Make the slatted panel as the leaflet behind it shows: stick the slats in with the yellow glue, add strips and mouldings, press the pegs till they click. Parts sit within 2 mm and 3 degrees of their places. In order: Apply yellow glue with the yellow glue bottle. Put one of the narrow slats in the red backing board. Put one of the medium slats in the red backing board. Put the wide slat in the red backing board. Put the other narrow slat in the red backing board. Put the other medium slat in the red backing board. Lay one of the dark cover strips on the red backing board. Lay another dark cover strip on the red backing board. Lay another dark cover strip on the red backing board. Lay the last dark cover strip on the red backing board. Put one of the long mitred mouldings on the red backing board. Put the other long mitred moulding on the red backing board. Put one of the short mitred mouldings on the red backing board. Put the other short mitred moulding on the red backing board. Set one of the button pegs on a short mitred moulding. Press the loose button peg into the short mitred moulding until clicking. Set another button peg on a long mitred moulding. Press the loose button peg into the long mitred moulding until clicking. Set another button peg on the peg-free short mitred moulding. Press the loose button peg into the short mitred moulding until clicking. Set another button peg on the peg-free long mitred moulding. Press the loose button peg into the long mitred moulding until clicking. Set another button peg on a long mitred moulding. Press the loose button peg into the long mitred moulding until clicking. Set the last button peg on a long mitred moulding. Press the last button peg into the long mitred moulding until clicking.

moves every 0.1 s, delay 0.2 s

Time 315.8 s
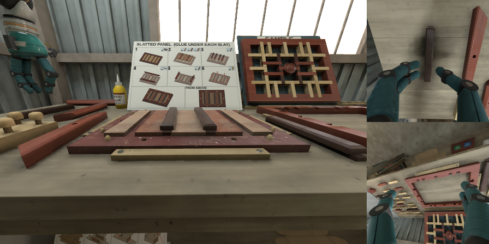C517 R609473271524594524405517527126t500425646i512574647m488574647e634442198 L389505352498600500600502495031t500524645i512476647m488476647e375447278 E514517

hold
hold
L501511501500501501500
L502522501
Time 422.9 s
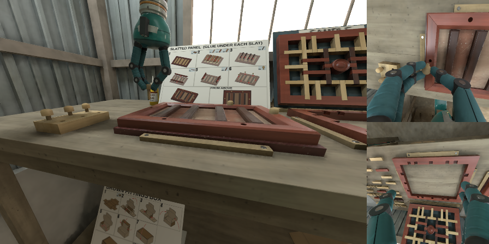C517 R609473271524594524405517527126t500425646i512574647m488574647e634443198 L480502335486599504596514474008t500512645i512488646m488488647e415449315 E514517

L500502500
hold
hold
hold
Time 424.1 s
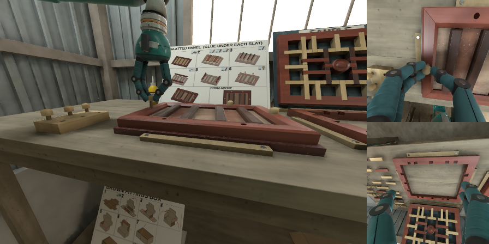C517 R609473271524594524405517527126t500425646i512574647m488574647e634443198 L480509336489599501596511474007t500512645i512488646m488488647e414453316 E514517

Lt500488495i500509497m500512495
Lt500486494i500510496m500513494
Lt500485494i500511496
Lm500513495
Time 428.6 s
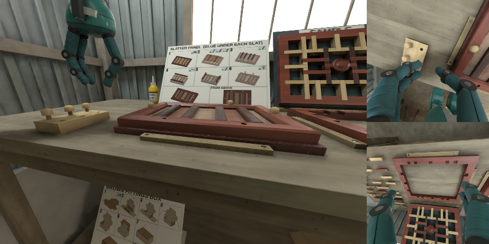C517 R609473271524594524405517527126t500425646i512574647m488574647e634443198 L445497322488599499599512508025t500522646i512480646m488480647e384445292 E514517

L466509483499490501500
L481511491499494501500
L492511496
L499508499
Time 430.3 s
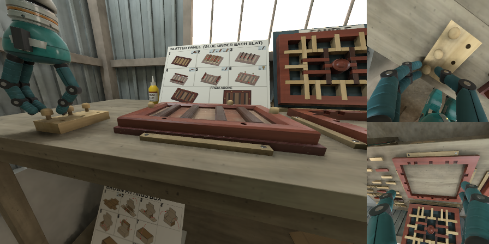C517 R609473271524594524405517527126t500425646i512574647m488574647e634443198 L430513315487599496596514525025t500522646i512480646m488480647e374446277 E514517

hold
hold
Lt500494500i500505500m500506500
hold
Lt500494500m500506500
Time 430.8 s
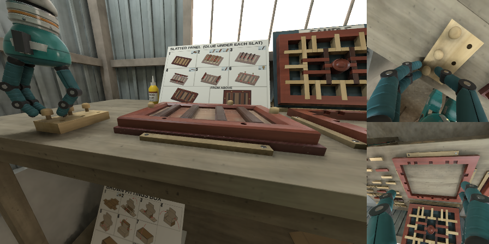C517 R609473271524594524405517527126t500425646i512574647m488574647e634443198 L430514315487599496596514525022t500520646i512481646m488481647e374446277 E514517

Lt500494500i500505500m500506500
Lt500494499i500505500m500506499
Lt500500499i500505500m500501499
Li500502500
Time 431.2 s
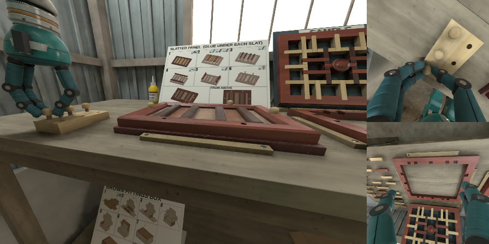C517 R609473271524594524405517527126t500425646i512574647m488574647e634443198 L430514315487599496596514525010t500514646i512487647m488487648e374446277 E514517

Lt500492498i500503499m500506498
Lt500486495i500506497m500510496
Lm500510497
Li500507497m500511496
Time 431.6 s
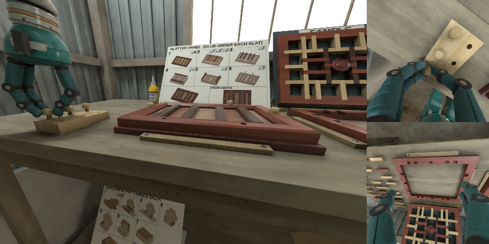C517 R609473271524594524405517527126t500425646i512574647m488574647e634443198 L430514315487599496596514525008t500513646i512488647m488487647e374446277 E514517

hold
hold
L500487500
L503474499
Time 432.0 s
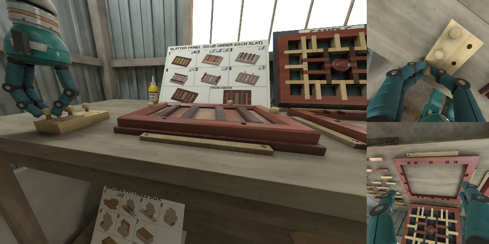C517 R609473271524594524405517527126t500425646i512574647m488574647e634443198 L430514315487599496596514525007t500512645i512488646m488487647e374446277 E514517

L518468497
L536470494e517497529
L552478492t500488495i500508497m500512496e528496543
L561487490t500487494i500509496m500513495
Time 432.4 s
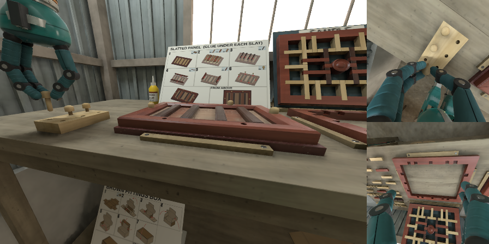C517 R609473271524594524405517527126t500425646i512574647m488574647e634443198 L437502314487599497596514525007t500512645i512489646m488487647e378445282 E514517

L564495489t500488495i500507497m500512496
L564498489t500489495m500511496
L565499489t500487494i500508497m500512495e558495542
L565500490t500489496i500506498m500511496
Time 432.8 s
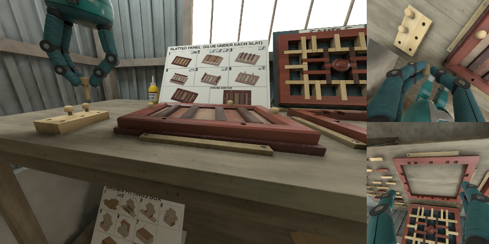C517 R609473271524594524405517527126t500425646i512574647m488574647e634443198 L464498309486599497596515525007t500512645i512489646m488487647e397445304 E514517

L565500490
L565501489t500490496
L564501489t500488495i500507497m500512496e565498516
L563502489t500487494i500509496m500513495e564498509
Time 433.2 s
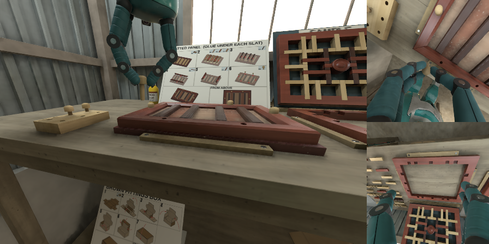C517 R609473271524594524405517527126t500425646i512574647m488574647e634443198 L492498304486599496596515525007t500512646i512489646m488487647e426443317 E514517

L561503489500500499500t500485493i500510496m500514494e563499503
L557505490e556501499
L545506493i500509496
L533507495
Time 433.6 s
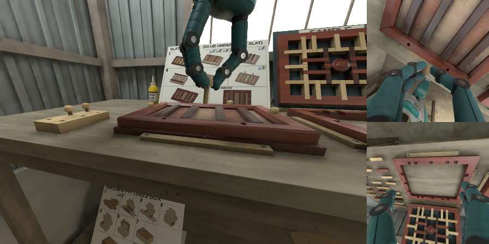C517 R609473271524594524405517527126t500425646i512574647m488574647e634443198 L518499299486599496596515525007t500512645i512489646m488487647e453443319 E514517

L519507497t500488494i500507497m500512495
L510507498t500490496i500505498m500510496
L503506499
L501504500i500506498
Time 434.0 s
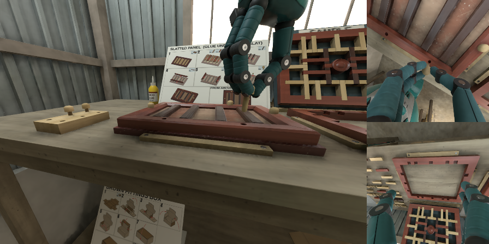C517 R609473271524594524405517527126t500425646i512574647m488574647e634443198 L528502297486599496596514525007t500512645i512489646m488487647e463444318 E514517

Lm500511496
hold
hold
L497504501500500498500
L496508501501500497500
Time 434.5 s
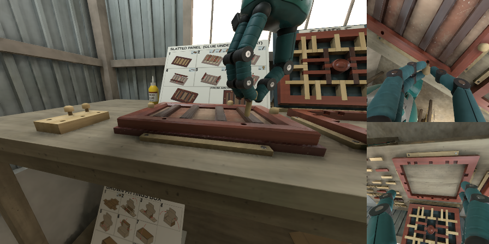C517 R609473271524594524405517527126t500425646i512574647m488574647e634443198 L528503297486599496596514525007t500512645i512489646m488487647e463445318 E514517

L497510501
L499511500
L500512500
L500511500
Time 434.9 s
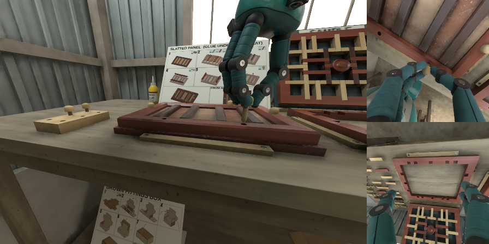C517 R609473271524594524405517527126t500425646i512574647m488574647e634443198 L527507298489599497596511525007t500512645i512489646m488487647e461447319 E514517

L500508500
L500506500t500488495i500507497m500512495
L500504500t500487494i500508497m500513495
Lt500485493i500509496m500514494
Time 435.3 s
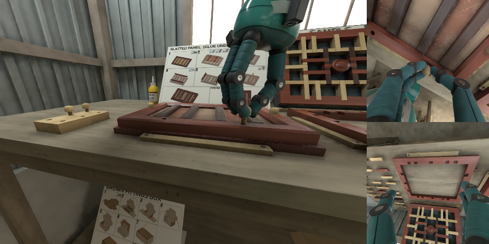C517 R609473271524594524405517527126t500425646i512574647m488574647e634443198 L527510298489599497596511525007t500512645i512489646m488487647e461449320 E514517

hold
hold
Lt500493497i500505498m500507497
Lt500501500i500500501m500500501
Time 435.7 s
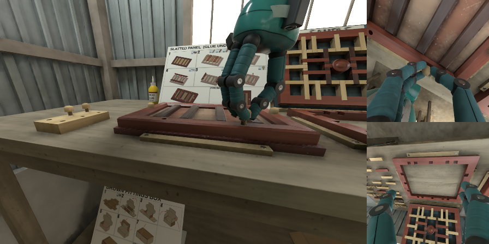C517 R609473271524594524405517527126t500425646i512574647m488574647e634443198 L527511298489599497596511525007t500512645i512489646m488488647e461449320 E514517

Lt500502500i500498500m500499500
Lt500502500i500497500m500497500
Lt500503500i500496500m500496500
Lm500497500
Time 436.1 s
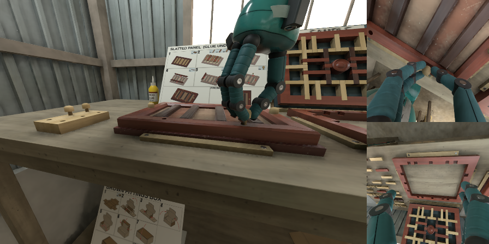C517 R609473271524594524405517527126t500425646i512574647m488574647e634443198 L527511298489599497596511525011t500515645i512487646m488485647e461449320 E514517

Lt500502500
Li500499500
Lt500501500i500499500m500500499
hold
L499494500t500501500i500499500
L498483499
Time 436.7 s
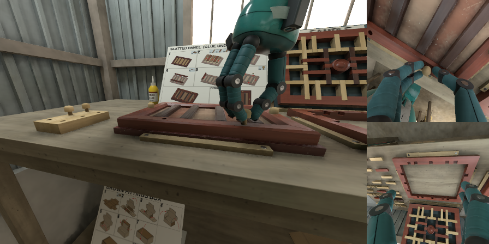C517 R609473271524594524405517527126t500425646i512574647m488574647e634443198 L527511298489599497596511525017t500517646i512484646m488483647e461449320 E514517

L493481498
L487489496
L487499496
L493503498
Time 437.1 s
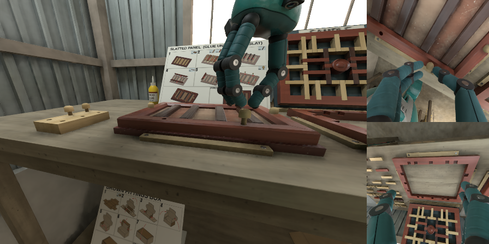C517 R609473271524594524405517527126t500425646i512574647m488574647e634443198 L524505297489599497596511525018t500518646i512483647m488483646e458446319 E514517

L498505500
L500508500
L500512500
L500516500
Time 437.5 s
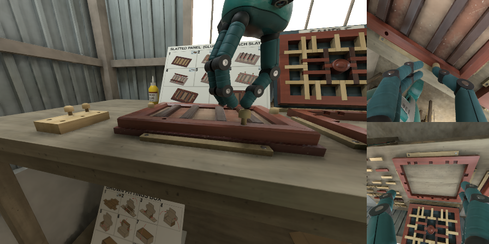C517 R609473271524594524405517527126t500425646i512574647m488574647e634443198 L522506296490599497596511525016t500516644i512483647m488483646e456447320 E514517

L499516501t500505502
L499514501t500507503
L499511500
L498510500t500509504
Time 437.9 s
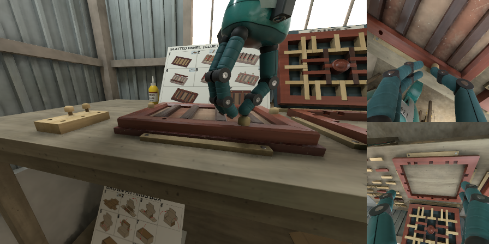C517 R609473271524594524405517527126t500425646i512574647m488574647e634443198 L523510296490599497596510525013t500513643i512483647m488483646e457449320 E514517

Lt500510505
Lt500511505
Lt500512506
Lt500513506
Lt500514506
L496504501t500519505i500497500m500497500
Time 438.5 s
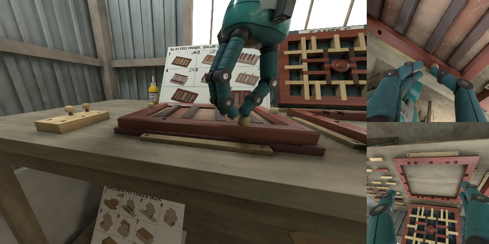C517 R609473271524594524405517527126t500425646i512574647m488574647e634443198 L523509296491600498596509525014t500514644i512483647m488483646e456449320 E514517

L493493502t500520505
L480483507t500519504e480487499
L460477513t500506500e457485499
L443480517500500501500t500492498e441489497
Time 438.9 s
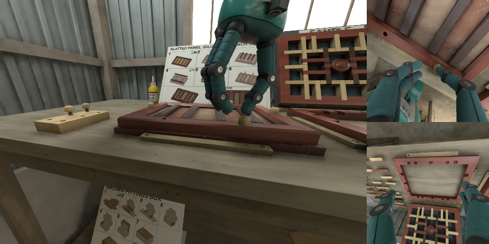C517 R609473271524594524405517527126t500425646i512574647m488574647e633443198 L519506297489599497596511525034t500531649i512481647m488480646e452446320 E514517

L436487518t500489497
L435492519t500491498
L436494519
L435495519499500502500
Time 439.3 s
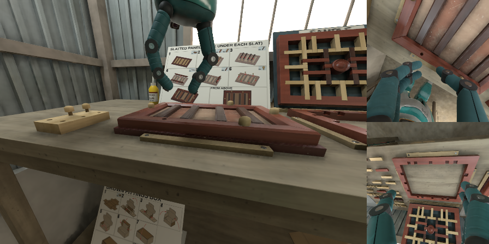C517 R609473271524594524405517527126t500425646i512574647m488574647e634443198 L493499305489599497596511525026t500523646i512480647m488480646e425444317 E514517

L435496519e440499469
L435497519
L435497519
L436498519500500502500
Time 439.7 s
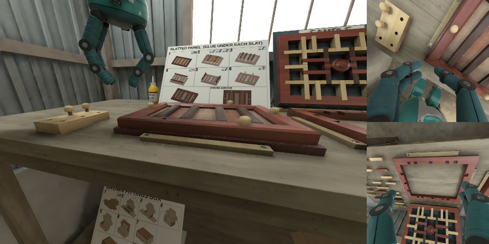C517 R609473271524594524405517527126t500425646i512574647m488574647e634443198 L465497314488599496596512525024t500521646i512480647m488480646e398444304 E514517

L439501518
L447504516
L458508512
L473510508
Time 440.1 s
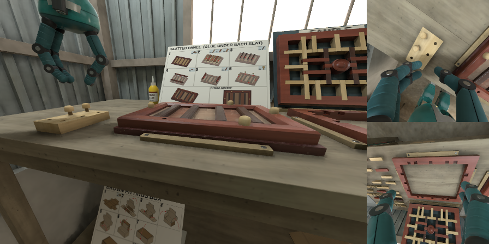C517 R609473271524594524405517527126t500425646i512574647m488574647e634443198 L439498322487599496596513525024t500521646i512480647m488480646e381445288 E514517

L487511504
L496509502
L500506501
L501503500
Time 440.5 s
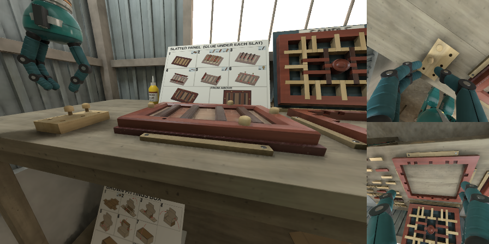C517 R609473271524594524405517527126t500425646i512574647m488574647e634443198 L432502324487599496596514525024t500521646i512480647m488480646e378446283 E514517

hold
hold
hold
L500509502
L501518503
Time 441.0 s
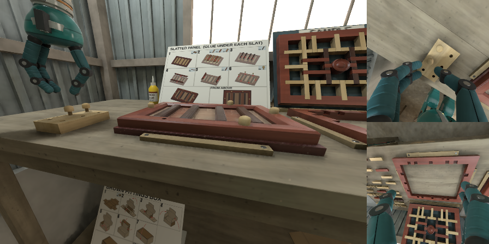C517 R609473271524594524405517527126t500425646i512574647m488574647e634443198 L432503324487599496596514525024t500521646i512480647m488480646e378446283 E514517

L502522502
L501520501
L500515501501499500500
L500509501
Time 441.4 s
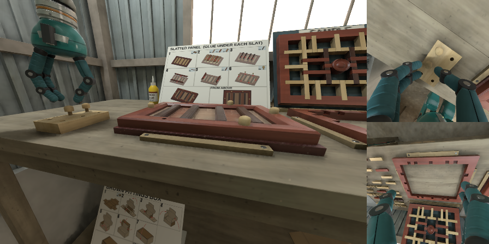C517 R609473271524594524405517527126t500425646i512574647m488574647e634443198 L432510325487599496596514525024t500521646i512480647m488480646e378448284 E514517

L500505500500500500500
L500503500
hold
hold
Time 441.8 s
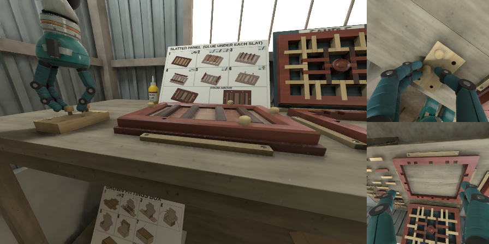C517 R609473271524594524405517527126t500425646i512574647m488574647e634443198 L432514325487599496596514526024t500521646i512480647m488480646e378448285 E514517

hold
Lt500494500i500505500m500505500
hold
Lt500494500i500505500
Lt500494500i500505500m500505500
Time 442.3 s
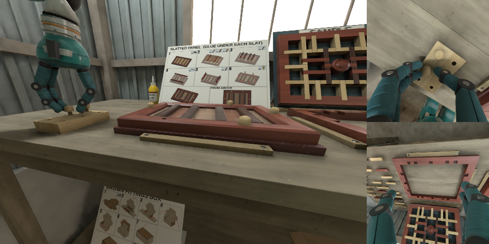C517 R609473271524594524405517527126t500425646i512574647m488574647e634443198 L432514325487599496596514526017t500517646i512483647m488483646e378448285 E514517

Lt500494500i500505500m500505500
Lt500499500i500505500m500502500
Lt500496498i500502499m500502499
Lt500490495i500506497m500507497
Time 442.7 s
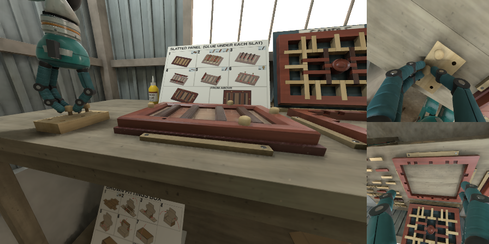C517 R609473271524594524405517527126t500425646i512574647m488574647e634443198 L432514325487599497596514526010t500513647i512487647m488486647e378448285 E514517

Lt500485493i500509496m500510496
Lt500489495i500507497m500508497
Lm500509497
hold
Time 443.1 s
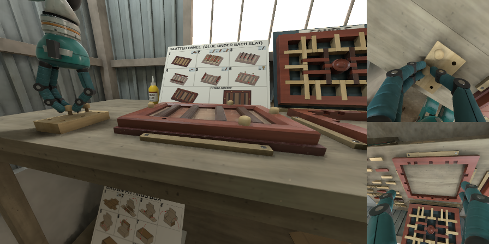C517 R609473271524594524405517527126t500425646i512574647m488574647e634443198 L432514325487599497596514526007t500512645i512488646m488486647e378448285 E514517

hold
L500488500
L503476501
L515469506e510494512
L529469512
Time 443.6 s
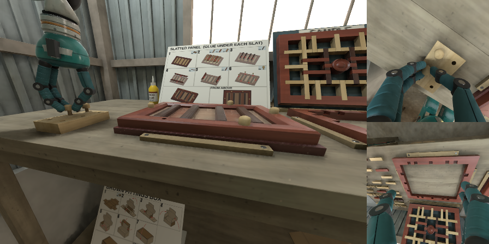C517 R609473271524594524405517527126t500425646i512574647m488574647e634443198 L432510325487599497596514526007t500512645i512488646m488486647e378447285 E514517

L544477518
L553487522
L557494525
L558498525
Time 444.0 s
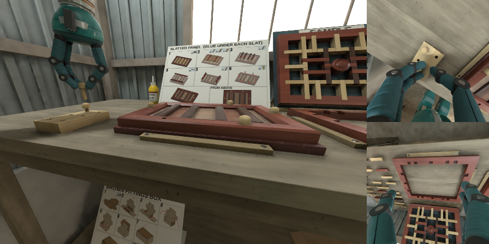C517 R609473271524594524405517527126t500425646i512574647m488574647e634443198 L447499331487599497596514526007t500512645i512489646m488486647e391447300 E514517

L558500524i500507497e554500534
L557500524t500488495i500508497m500511496
L557501524t500486494i500509496m500512495
L556503523500500500500i500510496
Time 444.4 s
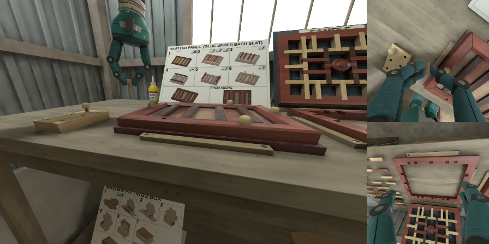C517 R609473271524594524405517527126t500425646i512574647m488574647e634443198 L472498341486599496596515526007t500512645i512489646m488486647e414447315 E514517

L553504522
L548505521m500512495
L537507516
L526508511
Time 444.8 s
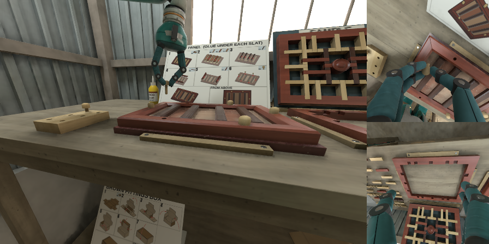C517 R609473271524594524405517527126t500425646i512574647m488574647e634443198 L495499351486599495595515526007t500511645i512489646m488487646e439450321 E514517

L515507507
L507507504
L502506502
hold
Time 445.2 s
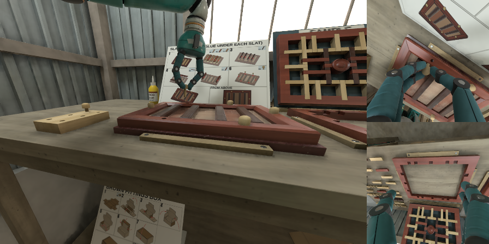C517 R609473271524594524405517527126t500425646i512574647m488574647e634443198 L506502355486599496595515526007t500511645i512489646m488487646e448451322 E514517

hold
L499501500
hold
L500500500
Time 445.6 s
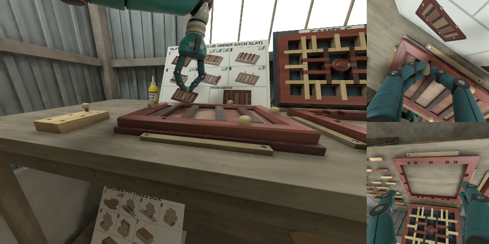C517 R609473271524594524405517527126t500425646i512574647m488574647e634443198 L506503355486599496596514526007t500511645i512489646m488487646e448452322 E514517

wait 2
L501504502499500499500
L501508503497500498500
L501510502
L501510501
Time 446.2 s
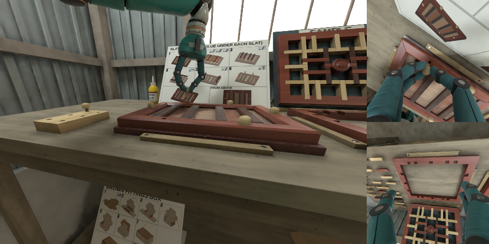C517 R609473271524594524405517527126t500425646i512574647m488574647e634443198 L506505356487599495596514526007t500511645i512489646m488487646e448453322 E514517

L500511500
L500511500
L500508500
L500505500
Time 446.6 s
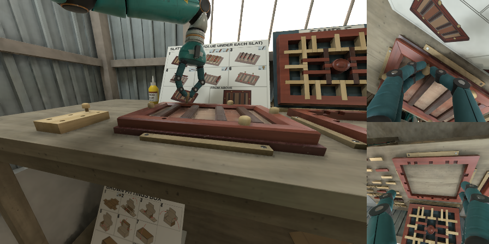C517 R609473271524594524405517527126t500425646i512574647m488574647e634443198 L506509356488599494596513525007t500511645i512489646m488487646e448455322 E514517

hold
hold
hold
Lt500493497i500505498m500506498
